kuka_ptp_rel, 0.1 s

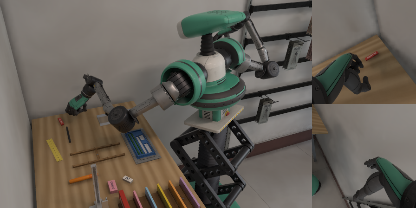R joints -43 43 116 142 111 -108 8, 174 -410 318, 0 0 -100, 100 0 0, 96, tips 15 -12 123, 21 106 124, 4 106 125, -13 107 122, -28 104 102. L joints 51 44 -39 87 20 -91 91, 609 362 56, 16 -9 -98, -41 -91 1, 17, tips 17 -24 106, 17 -69 108, 6 -43 74, -10 -40 66, -21 -39 59. Torso joints 234. Base. Camera -560 1168 901, 53 -68 -50, -79 -62 1

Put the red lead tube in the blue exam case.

L: PTP_REL {A1 2.84, A2 -2.84, A3 -0.32, A4 -8.00, A5 -1.06, A6 3.26, A7 -1.62}
L: GRIP(17.6)
